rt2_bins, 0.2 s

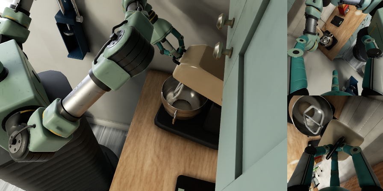R 587 -143 388, 40 -61 -69, 40 -56 73, 0, tips 0 -13 144, 8 1 142, -1 -1 144. L 303 84 637, 22 -65 -73, -95 -30 -2, 142, tips 0 82 147, 71 -41 147, -71 -41 147. Camera 202 -584 971, 26 50 -82, 86 -50 -3

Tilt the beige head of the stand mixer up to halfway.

0 131 124 135 130 130 128 228 128 128 128 128 128 128 128 128 128 128 128 128 128 128 128 0 128 128 128 128 128 128 128 128 128
